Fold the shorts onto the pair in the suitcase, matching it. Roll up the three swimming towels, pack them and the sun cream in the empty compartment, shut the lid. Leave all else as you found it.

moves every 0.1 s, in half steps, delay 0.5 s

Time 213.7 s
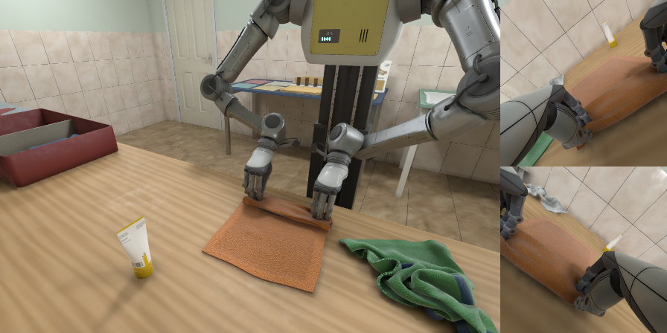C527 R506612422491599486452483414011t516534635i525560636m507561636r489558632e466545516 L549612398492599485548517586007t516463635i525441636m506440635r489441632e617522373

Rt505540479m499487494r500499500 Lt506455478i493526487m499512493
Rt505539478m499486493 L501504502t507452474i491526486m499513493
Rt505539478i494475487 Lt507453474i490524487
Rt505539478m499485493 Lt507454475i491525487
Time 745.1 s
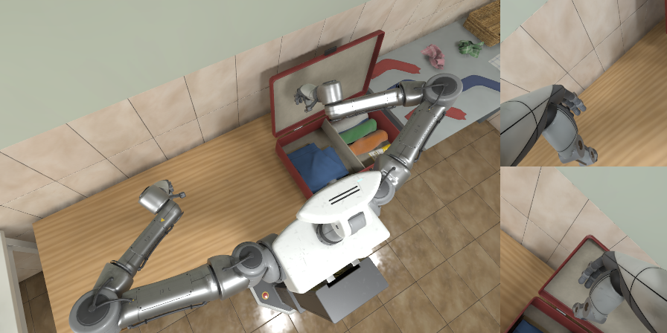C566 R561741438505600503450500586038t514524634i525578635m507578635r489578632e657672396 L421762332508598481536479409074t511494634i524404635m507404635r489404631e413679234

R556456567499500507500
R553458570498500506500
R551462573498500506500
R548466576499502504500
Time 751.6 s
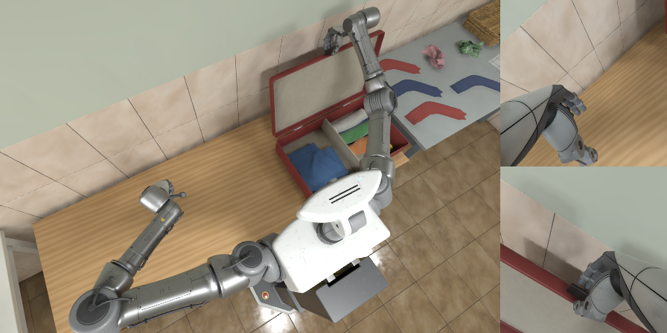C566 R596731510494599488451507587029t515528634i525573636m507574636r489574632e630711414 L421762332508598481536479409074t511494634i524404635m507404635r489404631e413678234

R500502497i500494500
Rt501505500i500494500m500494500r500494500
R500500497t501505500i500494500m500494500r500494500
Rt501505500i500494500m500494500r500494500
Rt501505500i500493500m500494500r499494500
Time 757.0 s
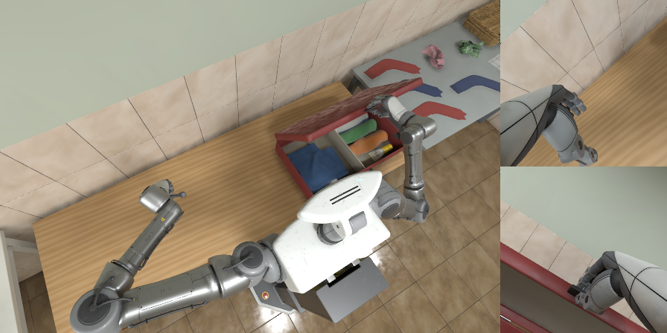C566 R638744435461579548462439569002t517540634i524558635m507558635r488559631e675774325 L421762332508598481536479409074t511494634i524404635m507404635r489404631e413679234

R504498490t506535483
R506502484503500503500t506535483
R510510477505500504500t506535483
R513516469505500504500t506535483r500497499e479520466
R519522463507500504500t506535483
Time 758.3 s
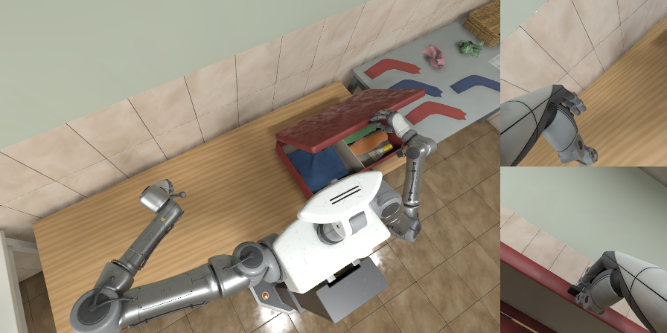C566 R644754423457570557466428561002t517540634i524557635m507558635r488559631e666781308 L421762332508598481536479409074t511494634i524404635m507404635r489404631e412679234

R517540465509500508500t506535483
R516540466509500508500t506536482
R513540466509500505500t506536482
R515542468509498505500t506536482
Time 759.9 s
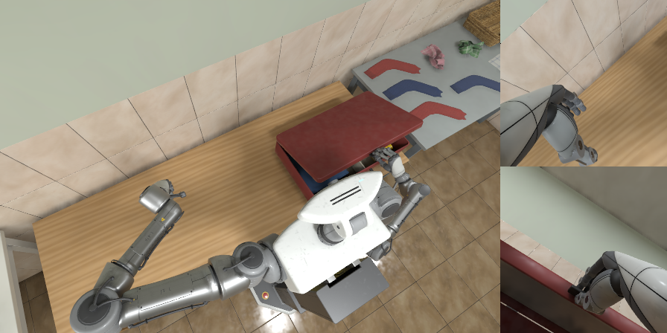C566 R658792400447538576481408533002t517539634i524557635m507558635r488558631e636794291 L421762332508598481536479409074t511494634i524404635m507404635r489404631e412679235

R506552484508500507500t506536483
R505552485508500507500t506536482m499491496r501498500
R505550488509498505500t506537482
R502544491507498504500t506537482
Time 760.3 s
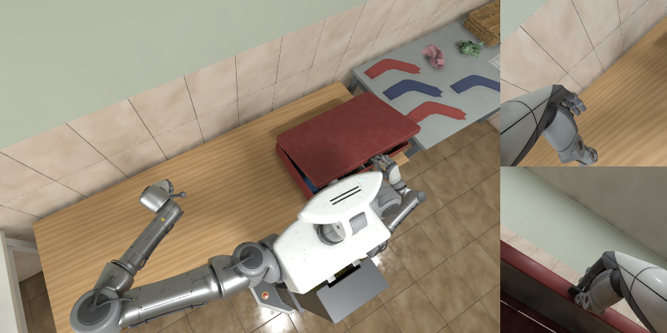C566 R659801397445530578485405526002t517539634i524557635m507558635r488558631e633796294 L421762332508598481536479409074t511494634i524404635m507404635r489404631e412679235

R501536493506498502500t506537482r500497499
R500526494503498503500t506537482
R500520494503500503500t506537482
R500516494t506537482
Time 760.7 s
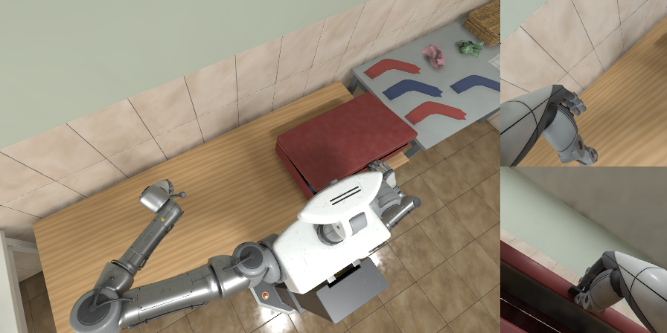C566 R661814394444520581490402517002t517539634i524557635m506558635r489558631e633797300 L421762332508598481536479409074t511494634i524404635m507404635r489404631e412679235

R498512496500498500500t506537482i497482491
R500510497502498501500t506537482
R500510497t506537482
R500510497t506537482
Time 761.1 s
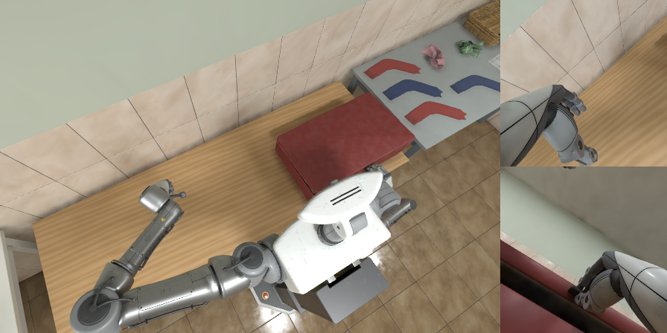C566 R661821393443514581493401512002t517539634i524557635m506558635r489558631e636797306 L421762332508598481536479409074t511494634i524404635m507404635r489404631e412679235

R500508497500498500500t506537482
R500506497502498501500t506537482
R500506497t506537481
R500506497t506537481
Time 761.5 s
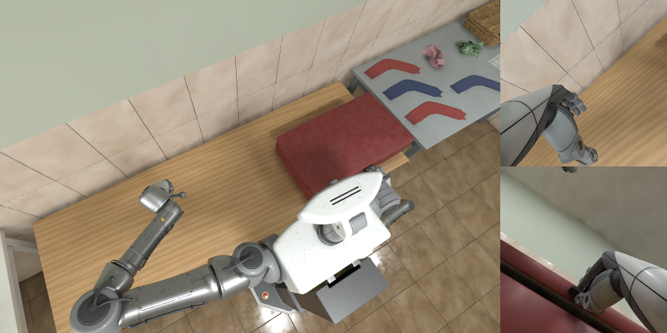C566 R661824393443512582494401510002t517539634i523557635m506558635r489558631e638797309 L421762332508598481536479409074t511494634i524404635m507404635r489404631e412679235

Rt506537482
Rt506537482m500492496
Rt506537482
Rt506537481
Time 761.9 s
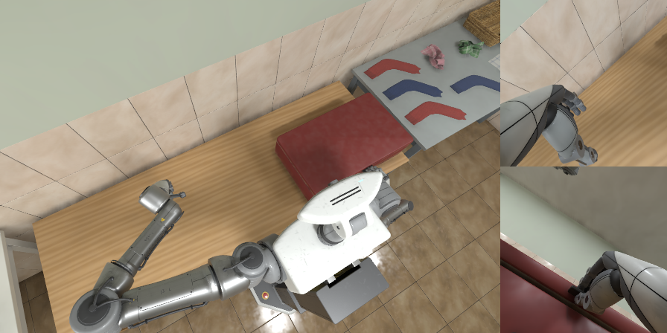C566 R662826393443510582495400508002t517539634i523557635m506558635r489558631e639797312 L421762332508598481536479409074t511494634i524404635m507404635r489404631e412679235

Rt506537482
Rt506537482
R500500497t506537482
R500504497t506537481
R500504497502500501500t506537481
R500502497t506537481
R500502497t506537481
R500502497499498502500t506537482
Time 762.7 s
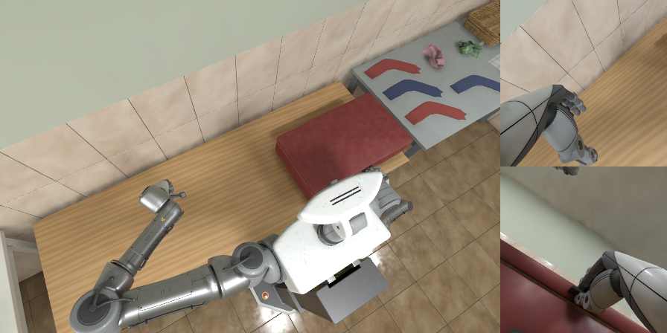C566 R662827393443510582495400508002t517539634i523557635m507557635r489558631e640797312 L421762332508598481536479409074t511494634i524404635m507404635r489404631e412679235

R500502497t506537482
Rt506537482
R498502499t506537482m499491496
Rt506537482
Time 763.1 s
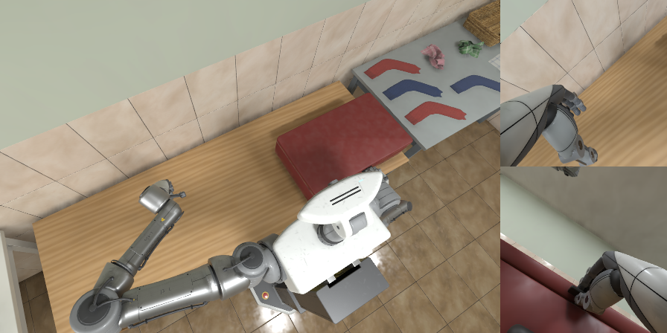C566 R662828393444508582495400507002t517539634i523557635m507558635r489558631e640797314 L421762332508598481536479409074t511494634i524404635m507404635r489404631e412679235

Rt506537482
Rt506536482
R500502497t504528488i499486494m499493497
Rt501510497i500495498m500498499r500499500
R498500499t500499500i499500500m501500500r500501500
R498498499i499500500m500501500
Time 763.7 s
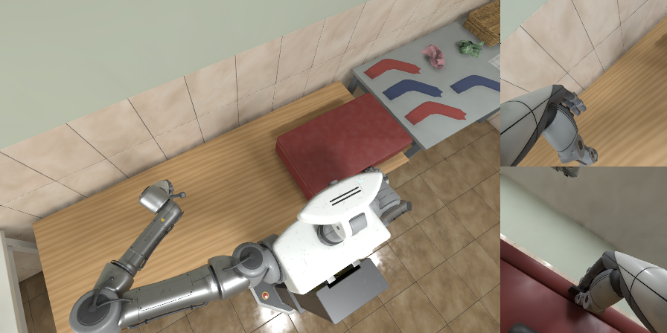C566 R662829393443508582496400507002t517540634i523557635m507558635r489558632e641796314 L421762332508598481536479409074t511494634i524404635m507404635r489404631e412679235

Ri500501500r500501500
Rt500500499i500501500m500501500r500501500
R500500497t500498500i500503500m500503500r500503500
R504500493t499495500i500507500m500508500r500508500
R509500487t499493500i501510500m500512500r500510500
R511498481t499492500i502511500m500512500r500510500
R514496475t499491500i502511500m500510500r500511500
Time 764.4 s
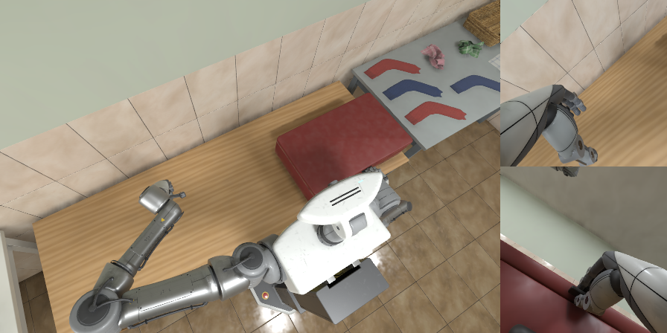C566 R661828392443508582496400507006t516537635i523559636m507560635r489560632e640797314 L421762332508598481536479409074t511494634i524404635m507404635r489404631e412679235

R519496469t498490500i501511500m500510500r500511500
R520494465t498489500i501511500m500510500r500512500
R519490466497500497500t498489500i500511500m500511500r500511500
R516486469493500496500t498489500i500511500m500510500r500511500
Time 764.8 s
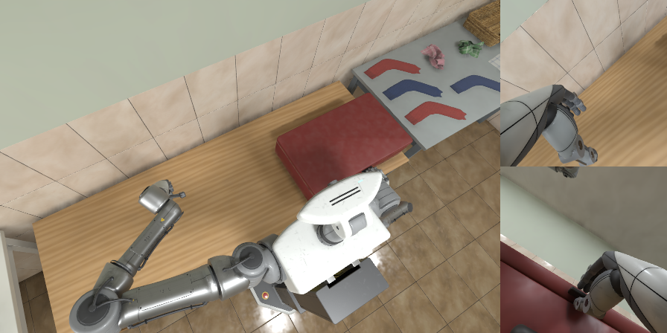C566 R662829390443509582496400508021t515531634i523568635m507569635r489568632e641796313 L421762332508598481536479409074t511494634i524404635m507404635r489404631e412679235

R516482469491500495500t499493500
R515476471491500495500
R514472472490502494500
R514466472490502494500
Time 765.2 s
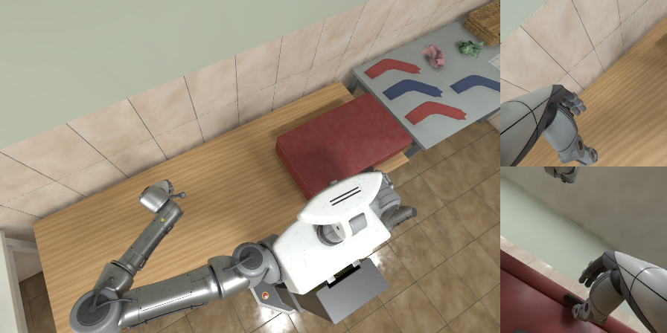C566 R666828384443509582496400508046t513519634i525582636m507582635r489583632e643795310 L421762332508598481536479409074t511494634i524404635m507404635r489404631e412679235

R512462474491502495500e495488448
R511460475491502495500e496488449
R508462478493500496500
R507466482494500498500
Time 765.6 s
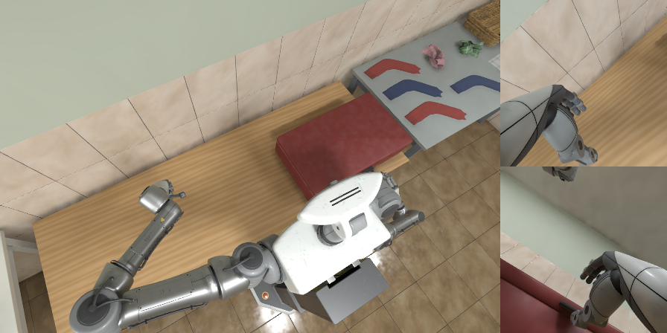C566 R669824378444518581491402515063t512511634i525591635m507590635r489591632e641795301 L421762332508598481536479409074t511494634i524404635m507404635r489404631e412679235

R506474490496502499500
R504482493497500497500
R503490497498500499500
hold
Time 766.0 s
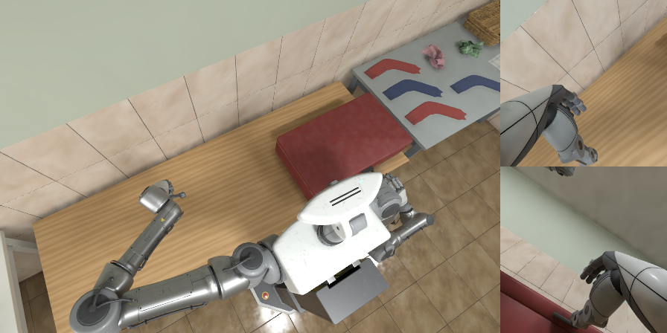C566 R672816372446527580487404524064t512511634i525591635m507590635r489591632e640792289 L421762332508598481536479409074t511494634i524404635m507404635r489404631e412679235

hold
R501500498
hold
hold
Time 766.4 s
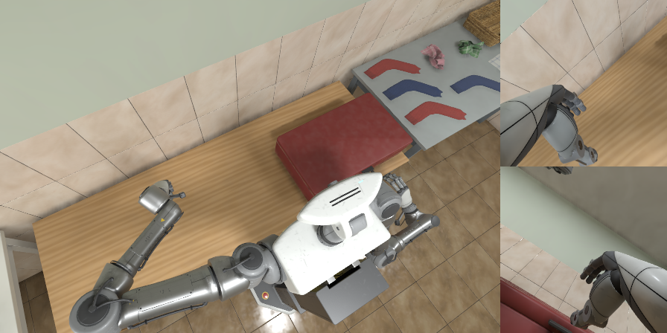C566 R672811370446531578484405527064t512511634i525591635m507590635r489591632e639791284 L421762332508598481536479409074t511494634i524404635m507404635r489404631e412679235

R503502500
hold
R502502501
hold
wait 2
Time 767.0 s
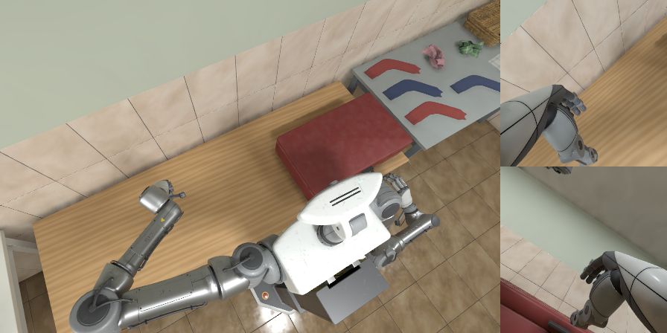C566 R672811370446531579485405527064t512511634i525591635m507590635r489591632e639791284 L421762332508598481536479409074t511494634i524404635m507404635r489404631e412679235

hold
hold
hold
hold
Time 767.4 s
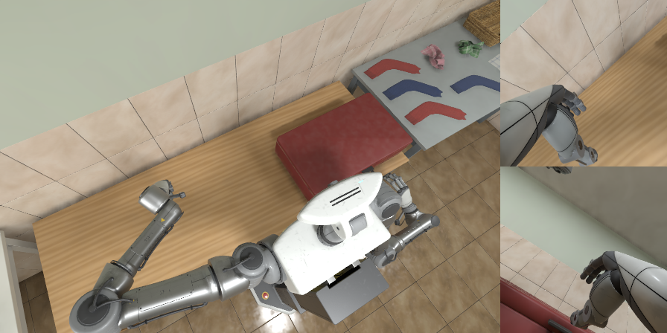C566 R672811370446531579485405527064t512511634i525591635m507590635r489591632e639791284 L421762332508598481536479409074t511494634i524404635m507404635r489404631e412679235

hold
hold
hold
hold
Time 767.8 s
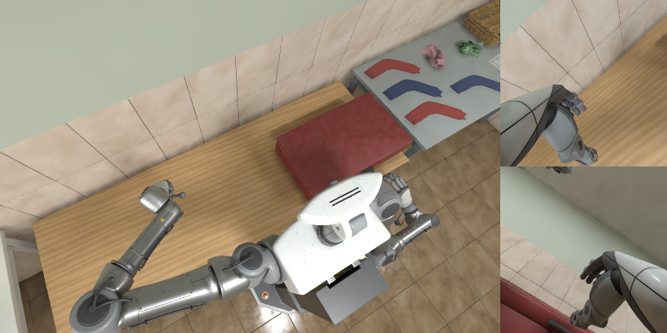C566 R672811370446531579485405527064t512511634i525591635m507590635r489591632e639791284 L421762332508598481536479409074t511494634i524404635m507404635r489404631e412679235

hold
hold
hold
hold
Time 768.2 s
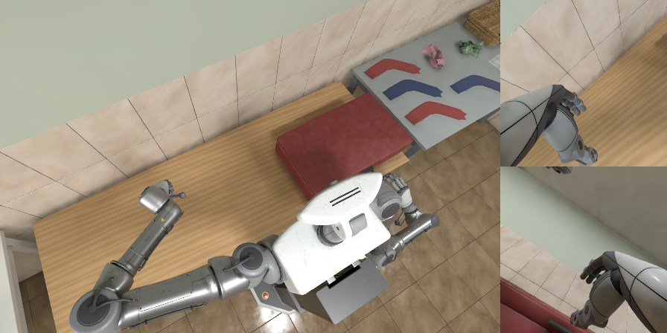C566 R672811370446531579485405527064t512511634i525591635m507590635r489591632e639791284 L421762332508598481536479409074t511494634i524404635m507404635r489404631e412679235

done
